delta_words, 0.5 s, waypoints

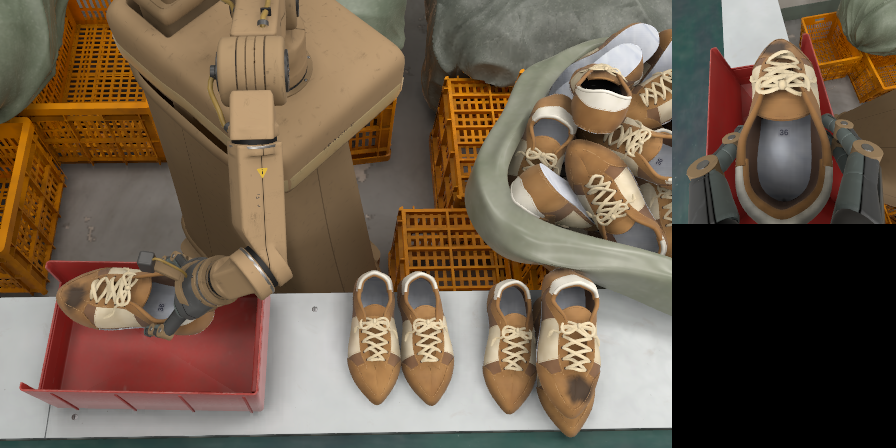R -232 889 319, -67 74 9, 14 0 99, 70, tips 0 -42 122, 10 42 123, -10 42 123. Camera 1879, 0 90 44, 100 0 0

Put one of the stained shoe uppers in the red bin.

R left 6 down 74 away 2 tipaway 0 close 15t500524498i500479498m500479498
